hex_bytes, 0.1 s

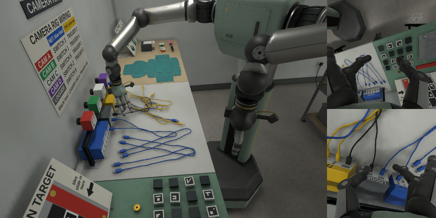R -282 681 912, 0 100 -2, 52 -2 -86, 52, tips 0 -36 145, 23 100 131, 0 34 147, -23 98 133. L 218 506 449, -1 100 -1, -33 -1 -94, 60, tips 0 45 145, 23 -102 129, 0 -32 147, -23 -102 129. Base. Camera 791, -3 62 78, 100 5 0

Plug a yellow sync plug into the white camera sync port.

81A84C7A57F780870367A8007DC80380080080080082F8028008008008107C781380C7FD7CAAD68007DE80080080080080082F801800800800800800800
